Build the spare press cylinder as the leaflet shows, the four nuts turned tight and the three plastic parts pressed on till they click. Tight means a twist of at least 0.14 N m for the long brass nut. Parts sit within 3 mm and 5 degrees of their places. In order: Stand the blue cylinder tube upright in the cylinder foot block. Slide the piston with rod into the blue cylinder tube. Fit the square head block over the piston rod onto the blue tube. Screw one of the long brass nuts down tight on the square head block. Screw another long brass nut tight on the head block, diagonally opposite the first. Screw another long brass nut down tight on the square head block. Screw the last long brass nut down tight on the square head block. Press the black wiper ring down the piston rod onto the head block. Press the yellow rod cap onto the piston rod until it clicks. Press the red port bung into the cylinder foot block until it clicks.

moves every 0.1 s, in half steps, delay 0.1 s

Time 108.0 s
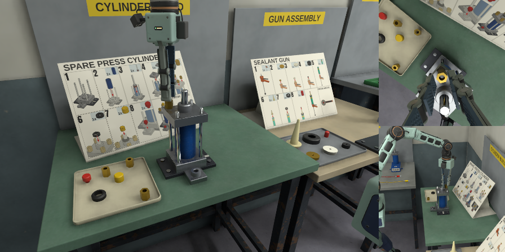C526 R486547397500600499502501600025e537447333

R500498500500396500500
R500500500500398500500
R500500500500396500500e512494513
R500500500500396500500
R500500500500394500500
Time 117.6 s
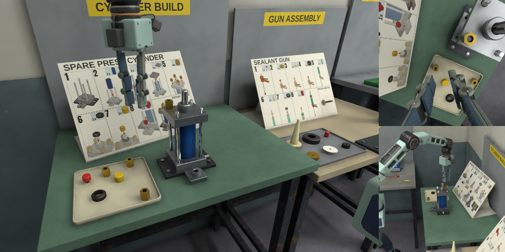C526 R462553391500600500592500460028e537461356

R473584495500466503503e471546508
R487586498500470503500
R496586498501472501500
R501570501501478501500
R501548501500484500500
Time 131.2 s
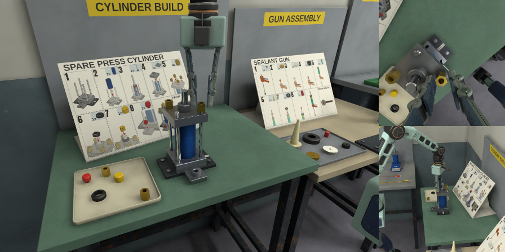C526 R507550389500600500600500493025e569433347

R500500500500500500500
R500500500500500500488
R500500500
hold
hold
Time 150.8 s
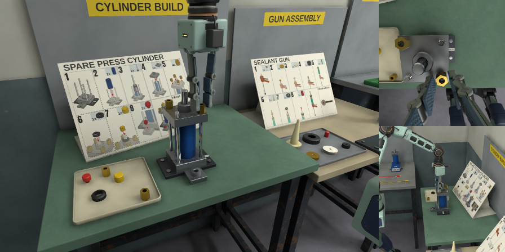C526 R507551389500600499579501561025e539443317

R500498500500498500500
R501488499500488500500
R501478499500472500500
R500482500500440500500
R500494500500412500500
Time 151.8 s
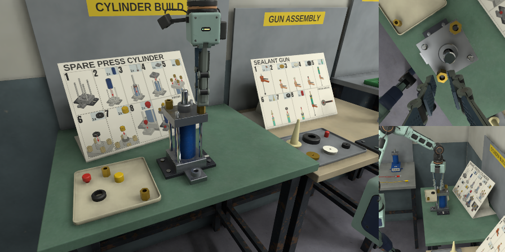C526 R507547388501600500468500595025e549436324

R500500500500398500500
R501500501500396500500
R500500500499396501500
R500500500499396501500e514494515
R500500500500394500500
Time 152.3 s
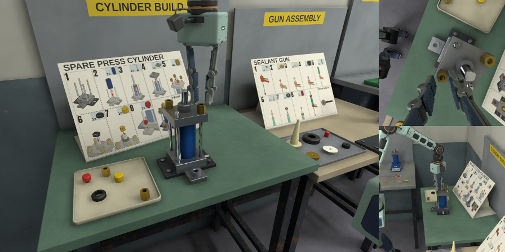C526 R507547389500600500403500526025e554434329

R500500500500396500500
R500500500500398500500
R500500500500396500500
R500500500500394500500
R500500500500396500500
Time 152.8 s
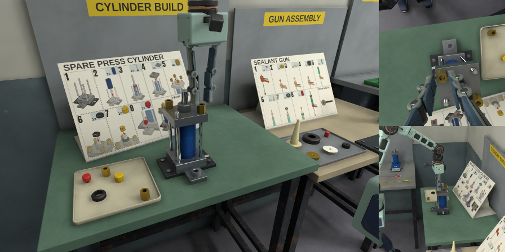C526 R507547389500600501426500433025e559432334

R500500500500396500500
R500500500500396500500
R501502501500402500500
R500514500500428500500
R500524500500460500500
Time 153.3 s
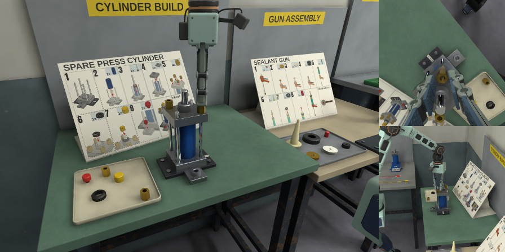C526 R507549389499600500505501400025e562432338

R500518500500482500500
R500506500500494500500
hold
R500500500500500500484
hold
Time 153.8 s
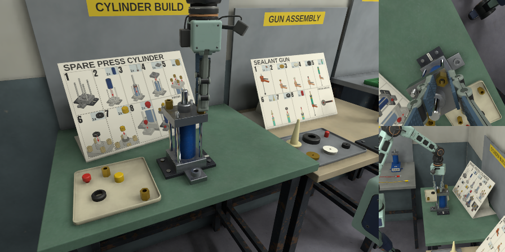C526 R507551389499600500514500401025e562433339

hold
hold
hold
hold
R500500500500508500500
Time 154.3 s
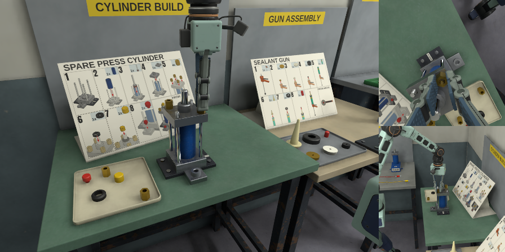C526 R507551388499600500514500401018e562433339

R500500500500544500500
R500500500500582500500e482502481
R500500500500598500500
R500500500500602500500
R500500500500602500500
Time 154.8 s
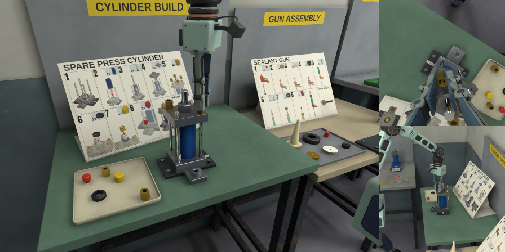C526 R507551388500600500447500415018e558433335

R500500500500604500500
R500500500500602500500
R501500501500600500500
R501500501500600500500
R501500501500602500500
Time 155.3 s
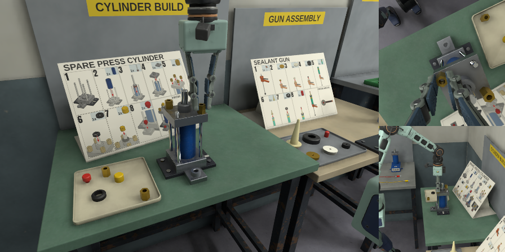C526 R507551388500600500400500497018e554434331

R501500501500600500500
R501500501500600500500e477510478
R501500501500602500500
R501500501500602500500
R503500500500602500500
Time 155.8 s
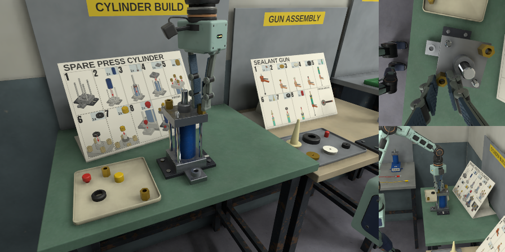C526 R506551388500600500440500580018e548437326

R503500500500596500500
R503500500500580500500
R503500500500556500500
R503498500500544500500
R501498499500538497500
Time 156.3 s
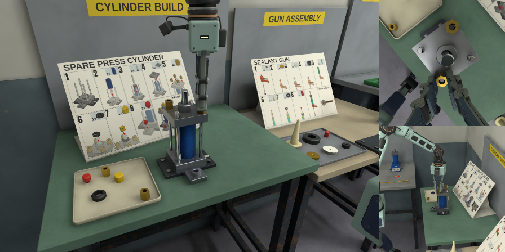C526 R506551389500600500502500600018e545438322

R501498499500530497500
R501498499500524500500
R501498499500514500500
hold
hold
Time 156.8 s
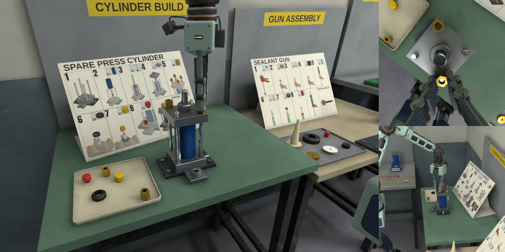C526 R506551389500600500518500598018e543439321

R501498499500504500510
R501498499500504500507
hold
hold
R500500500
R500490500
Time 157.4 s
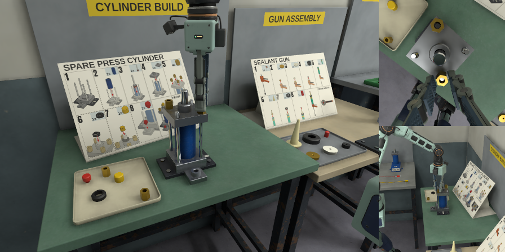C526 R507551388500600500520500598025e544439321

R500480500
R500474500
R500476500
R500486500
hold
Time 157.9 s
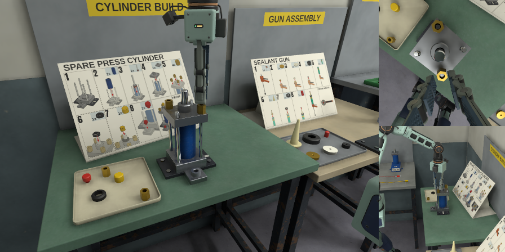C526 R507545388500600500520500598025e546437320

hold
R500500500500456500500e504498504
R500500500500414500500
R501498501500398500500
R501498501500400500500
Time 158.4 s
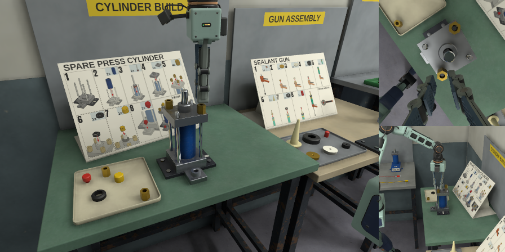C526 R507545388500600500469500595025e549436323

R499500501500400500500
R499502499500398500500
R500500500500398500500
R500500500500400500500
R500500500500398500500
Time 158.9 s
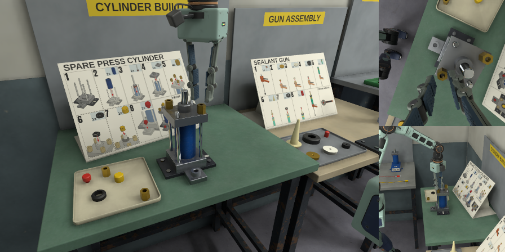C526 R507545389500600501404500529025e554433328

R500500500500398500500
R500500500500398500500
R500500500500398500500
R500500500500398500500e510498510
R500500500500400500500
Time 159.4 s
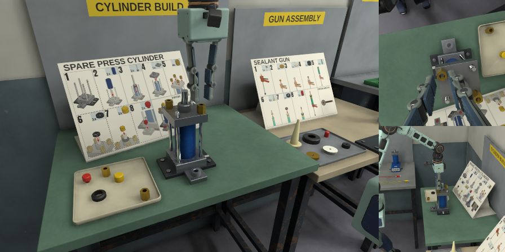C526 R507545389499600501422500438025e559432332

R500500500500398500500
R501500501500398500500
R500500500500398500500
R499500499500398500500
R500498500500400500500
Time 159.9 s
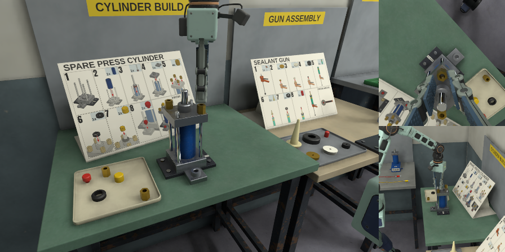C526 R507545388499600500507500400025e563431336

R501500501501398499500
R500500500500398500500
R500500500500400500500
R501500501500400500500
R500496500500406500500
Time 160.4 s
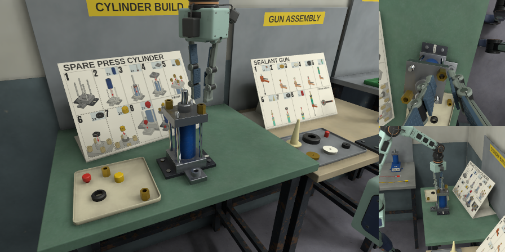C526 R507545389499600500586501450025e566431341

R499476499500434500500
R497458494500462500500
R489472477500472500500e503492483
R479506457500470500503
R469536441500468500500
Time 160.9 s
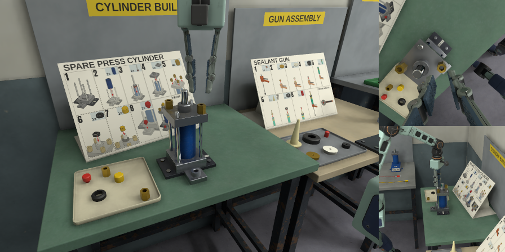C526 R504541384499600500600501492026e568430339

R467556435500468500500
R462562437500468500500
R455566438500468500500
R448566445500468500500
R442564453500468500500
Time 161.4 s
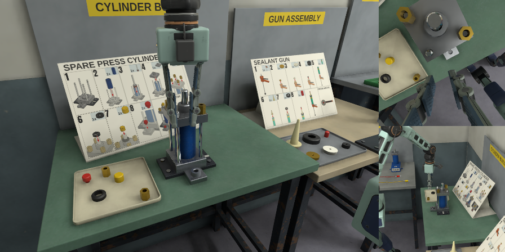C526 R493557367500600500597500523028e558435340

R436564461500468500503
R432564468499468501500
R432564471499468501500
R438562475501470501500
R462552483500478503500e458538502
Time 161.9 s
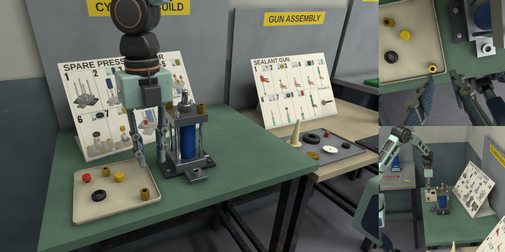C526 R475575358501600500586499551031e541449345

R485542492500484503500e476524504
R499522501
hold
hold
R500498500500500500500
